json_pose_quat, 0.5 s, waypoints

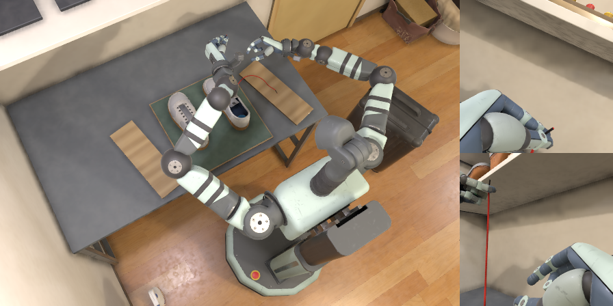R 592 -109 1047, 2 92 -39, 85 20 50, 8, tips 13 24 105, 13 54 105, 6 36 63, -8 34 56. L 605 4 1203, 49 -83 -27, -86 -51 -1, 0, tips 11 -36 105, 14 -43 105, 5 -38 57, -8 -35 50. Base. Camera -35 455 2260, 26 -23 -94, -52 -85 6
{"right": {"position": [0.592, -0.109, 1.047], "rotation": [0.261, -0.407, -0.728, -0.486], "gripper": 0.008, "thumb": [0.013, 0.024, 0.105], "index": [0.013, 0.054, 0.105], "middle": [0.006, 0.036, 0.063], "ring": [-0.008, 0.034, 0.056]}, "left": {"position": [0.605, 0.004, 1.203], "rotation": [0.296, 0.690, -0.399, 0.527], "gripper": 0.000, "thumb": [0.011, -0.036, 0.105], "index": [0.014, -0.043, 0.105], "middle": [0.005, -0.038, 0.057], "ring": [-0.008, -0.035, 0.050]}, "base": [0.000, 0.000, 0.000]}

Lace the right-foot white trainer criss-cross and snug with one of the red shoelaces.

{"right": {"position": [0.587, -0.090, 1.090], "rotation": [0.327, -0.481, -0.589, -0.561], "middle": [0.006, 0.036, 0.062]}, "left": {"thumb": [0.013, -0.046, 0.103], "index": [0.015, -0.034, 0.103], "middle": [0.005, -0.037, 0.057], "ring": [-0.008, -0.034, 0.050]}}
